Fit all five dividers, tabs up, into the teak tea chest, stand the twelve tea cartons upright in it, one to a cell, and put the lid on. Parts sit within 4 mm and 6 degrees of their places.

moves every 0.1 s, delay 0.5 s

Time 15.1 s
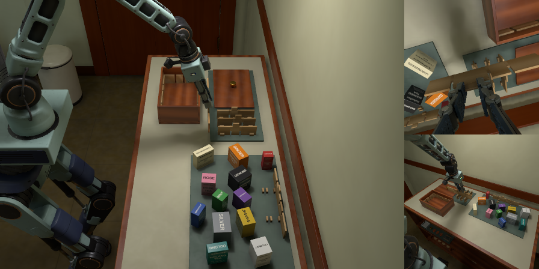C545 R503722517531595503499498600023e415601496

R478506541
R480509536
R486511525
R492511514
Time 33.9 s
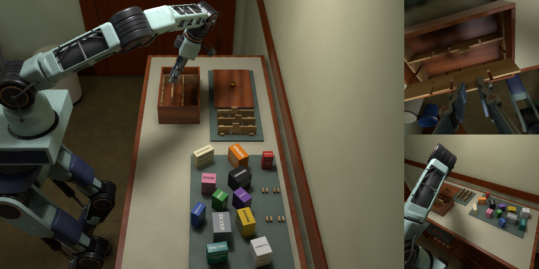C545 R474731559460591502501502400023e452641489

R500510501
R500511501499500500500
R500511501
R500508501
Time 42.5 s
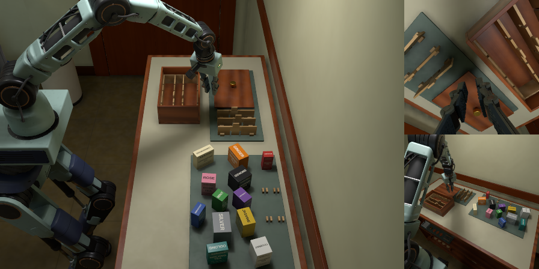C545 R509737548514596524413500549019e440621488

R515503494499529502500
R519504493499528501500
R522506492499526501500
R520508493500517501500
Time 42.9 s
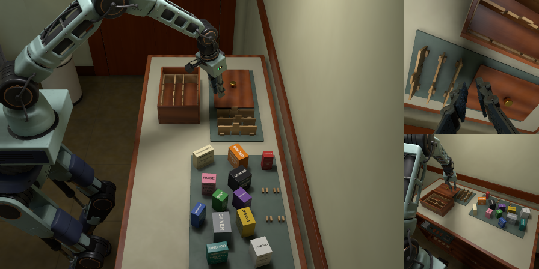C545 R516738546520597514443500582019e438622498

R516509494500507500500
R509506495
hold
hold
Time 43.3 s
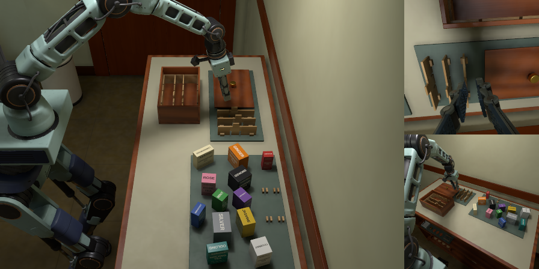C545 R524739543521598504484500599019e439628507

hold
R500507501
R500514501
R499517500
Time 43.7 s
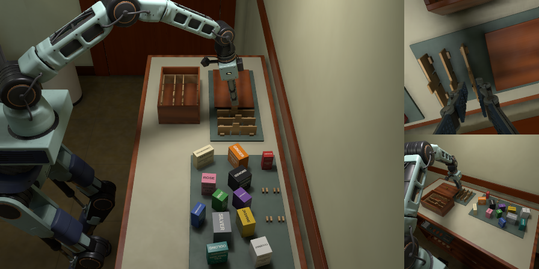C545 R530742540520598500500500600019e443636509

R499516500500500499500
R500513500
R500509500
hold
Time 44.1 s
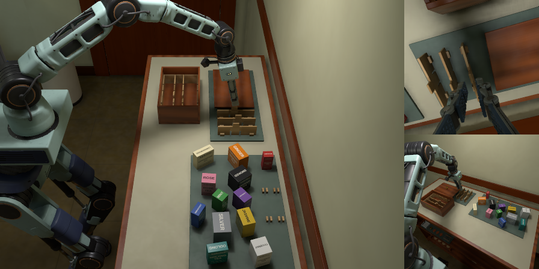C545 R530743541521598500499500600019e443636509

hold
R500500500
R500501500500500500481
hold
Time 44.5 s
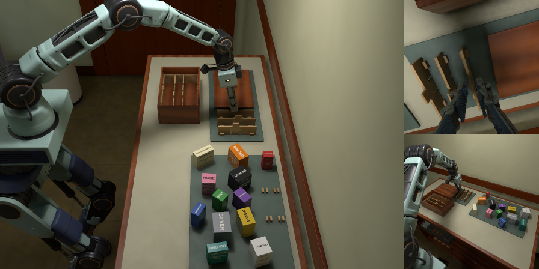C545 R530750541522598500499500600019e445639510

R500500500
hold
hold
hold
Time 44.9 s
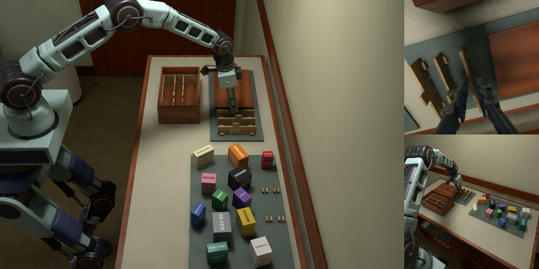C545 R530751541522598500499500600019e445639510

hold
hold
R500492500
R499482500
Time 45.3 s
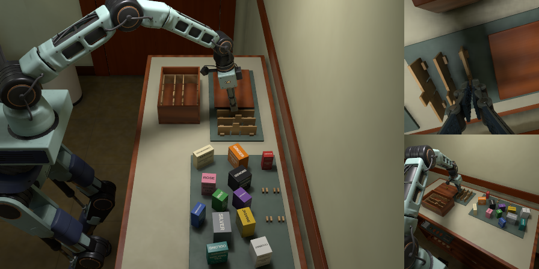C545 R530751541522598500499500600004e445640510

R498471501
R495464503
R486462508500500501500
R477464512500500502500
R469470517
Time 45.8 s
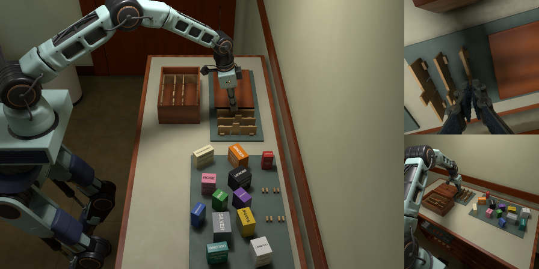C545 R530750541522598500499500600004e444639510

R464478520499500502500
R459486522
R458493523500500502500
R458497523500500502500
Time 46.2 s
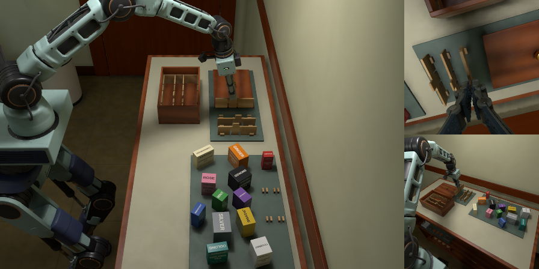C545 R527736542522598501499499600004e439630509

R458499523
R457501523500500502500
R458502522
R461504521
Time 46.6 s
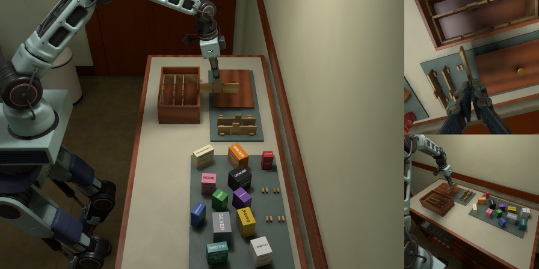C545 R512725550520598500499500600004e428618512

R466505518500500501500
R476507513
R485507508500500501500
R493505504
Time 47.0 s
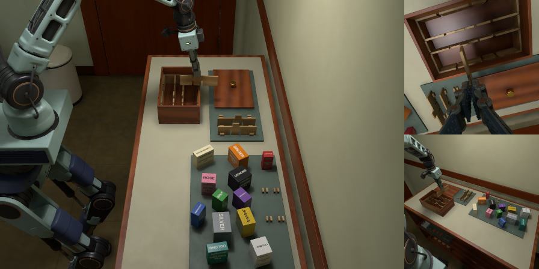C545 R493725560518598500499500600004e418612515

R497502501
hold
hold
hold
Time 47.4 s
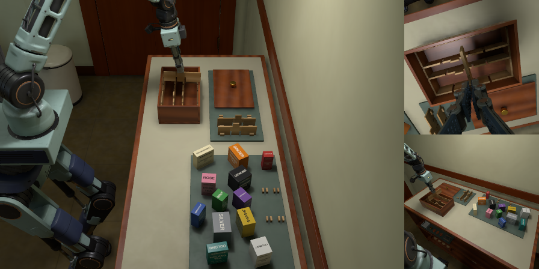C545 R478727568518598500500500600004e411610519

R499501500500500499500
R499504500
R500506500
R501505500
